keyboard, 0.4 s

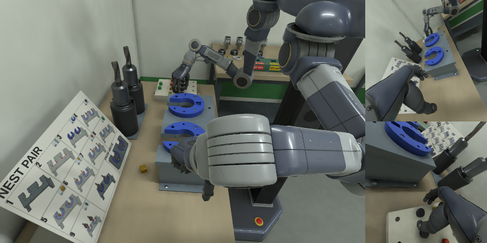R 13 583 975, 0 100 0, -67 0 -74, 52, tips 15 13 125, 24 80 126, 6 81 125, -10 40 66, -21 39 60. L 45 365 257, 0 100 0, 30 0 -95, 73, tips 14 -3 124, 24 -90 125, 6 -91 125, -10 -40 66, -21 -39 60. Base. Camera 656, 2 64 77, 100 -3 0

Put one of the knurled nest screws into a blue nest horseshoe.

R> f15 x12 thumb 0 6 0 index 0 -8 0 middle 0 -8 1
